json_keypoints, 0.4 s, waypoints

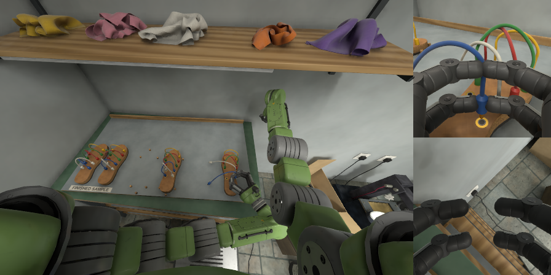R 750 -359 109, 30 -30 -91, -71 -70 0, 22, tips 18 -19 131, 18 19 131, -18 18 131, -18 -18 131. L 399 -115 85, 82 57 -4, 57 -82 0, 0, tips 19 5 131, 18 -5 131, -18 -10 129, -18 11 129. Base. Camera 109 2 730, 62 4 -78, 6 -100 0
{"right": {"points": [714.5, -323.2, 217.7, 765.0, -344.6, 109.0, 735.2, -374.0, 108.9], "thumb": [18.3, -19.0, 130.5], "index": [18.4, 18.8, 130.9], "middle": [-18.4, 18.4, 130.8], "ring": [-18.4, -18.3, 130.8]}, "left": {"points": [300.7, -183.6, 89.0, 404.9, -123.3, 84.7, 393.4, -106.9, 84.7], "thumb": [19.0, 5.4, 130.9], "index": [18.4, -5.3, 131.0], "middle": [-18.4, -10.0, 128.7], "ring": [-18.4, 10.5, 128.7]}, "base": [0.0, 0.0, 0.000]}

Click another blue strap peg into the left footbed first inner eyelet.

{"right": {"points": [714.4, -323.3, 217.6, 764.9, -344.7, 108.9, 735.2, -374.1, 108.9], "index": [18.4, 18.8, 131.1], "middle": [-18.4, 18.3, 130.9], "ring": [-18.4, -18.2, 130.9]}, "left": {"points": [301.8, -183.8, 85.3, 405.8, -123.3, 80.9, 394.4, -106.9, 80.9], "thumb": [18.0, -18.9, 106.3], "index": [18.4, 30.6, 91.1], "middle": [-18.4, 24.7, 96.4], "ring": [-18.4, -24.0, 96.6]}, "base": [0.0, -0.2, -0.001]}
